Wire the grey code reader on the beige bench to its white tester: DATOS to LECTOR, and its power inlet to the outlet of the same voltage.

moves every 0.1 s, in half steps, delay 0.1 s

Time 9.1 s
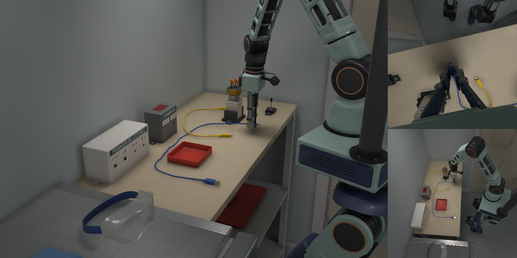C523 R547649617496600504468503405014e571509563

R465466493526440512500
R464476491528438510500
R462482491527438506500
R460486490527438502500
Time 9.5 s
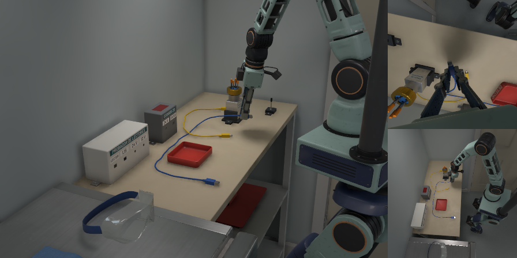C523 R540642615484597519511521403014e579504558

R462488489528438500500
R462488489528436498500
R460490490525436494500
R460494490525436490500
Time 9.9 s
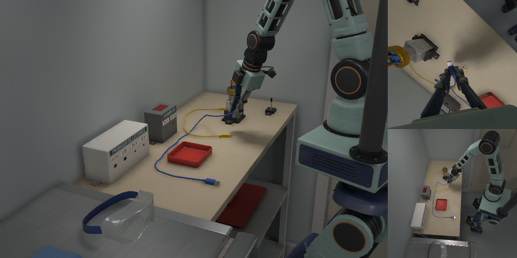C523 R531639613473592529554539426014e582502556

R458498490525436488500
R458500488524436486500
R460500488522436485500
R460500488519436481500
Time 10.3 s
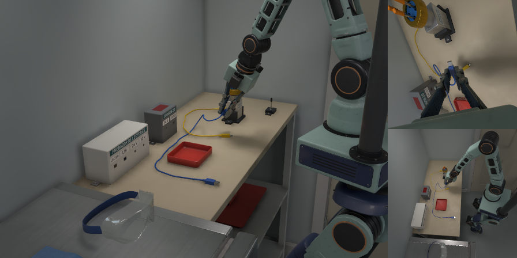C523 R522639611467589531585542468014e579503556

R460502488519438479500
R462504487515438478500
R462504487512438474500
R462506489508438473500
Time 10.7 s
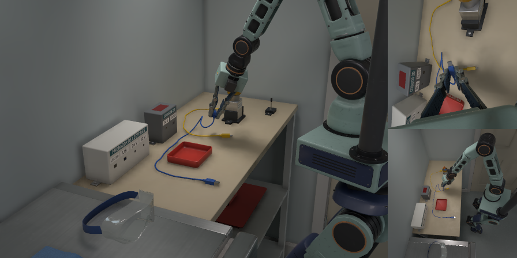C523 R514639608468591527595528516014e575505558

R461508485504436471500e493522548
R466510487498438470500
R466510489493440469500
R462512489489442469500
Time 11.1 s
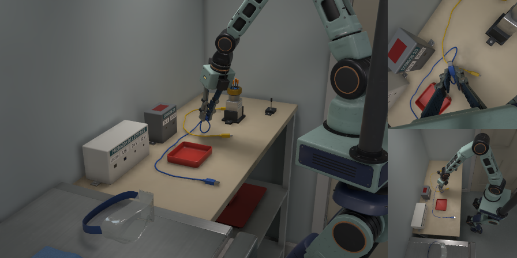C523 R506641606480597516580507559014e573511569

R457516494486442472500
R452520501486450476500
R448522506487460482500
R457520508493476491500
